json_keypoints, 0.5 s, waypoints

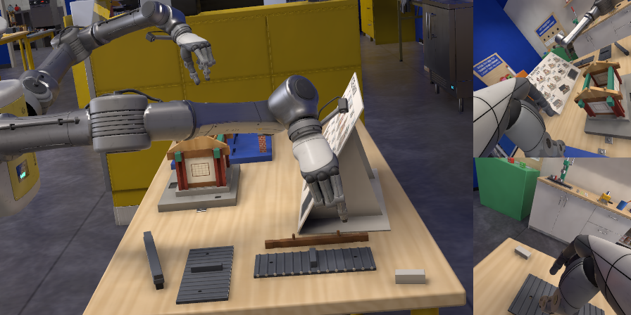R 816 -393 86, 26 -2 -97, -9 -100 0, 24, tips 14 23 134, 17 79 135, 7 47 80, -11 43 71. L 559 381 239, 16 -22 -96, -55 79 -28, 28, tips 14 -20 134, 17 -81 135, 7 -47 80, -11 -43 71. Base. Camera 632 -1551 536, 0 96 -27, 99 -3 -11
{"right": {"points": [785.5, -389.9, 201.6, 818.3, -370.9, 85.6, 814.5, -414.7, 85.7], "thumb": [14.0, 22.8, 133.9], "index": [16.7, 79.1, 135.2], "middle": [7.0, 46.8, 80.2], "ring": [-10.6, 43.3, 71.4]}, "left": {"points": [539.3, 407.6, 354.6, 545.7, 399.6, 232.7, 572.0, 362.0, 245.9], "thumb": [13.6, -20.2, 133.9], "index": [16.5, -81.4, 135.3], "middle": [6.9, -47.0, 80.2], "ring": [-10.8, -43.4, 71.4]}, "base": [0.0, 0.0, 0.000]}

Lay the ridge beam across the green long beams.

{"right": {"points": [785.5, -390.4, 201.5, 818.3, -371.3, 85.5, 814.5, -415.2, 85.6], "thumb": [13.9, 22.4, 133.9], "index": [16.7, 79.0, 135.2], "middle": [6.7, 47.1, 79.5], "ring": [-10.6, 43.5, 71.4]}, "left": {"points": [538.9, 406.9, 354.8, 545.5, 399.6, 232.8, 572.2, 361.1, 246.3], "thumb": [13.5, -20.3, 133.9], "middle": [7.2, -47.1, 79.4], "ring": [-10.8, -43.6, 71.4]}, "base": [-38.2, 85.7, 0.001]}
